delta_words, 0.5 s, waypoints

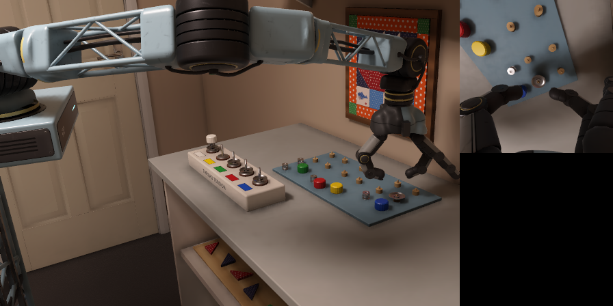R 342 472 1033, -1 100 1, 100 1 -3, 46, tips 0 -36 157, 30 125 157, 0 33 160, -30 125 157. Base. Camera 541, -3 35 94, 100 8 0

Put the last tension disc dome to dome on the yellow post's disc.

R right 9 down 14 near 3 tipaway 0 open 1t500500500i500500500m500500500r500500500
